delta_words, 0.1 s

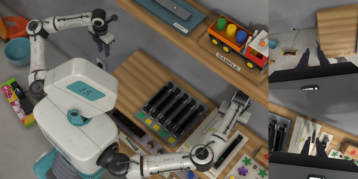R 397 1677 770, -1 100 0, 86 1 -51, 23. L -185 1602 1150, 0 100 0, 74 0 -68, 35. Base. Camera 1734, -2 86 50, 100 2 0

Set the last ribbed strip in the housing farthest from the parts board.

R right 2 down 21 near 1 tipaway 0 L right 0 B500500500
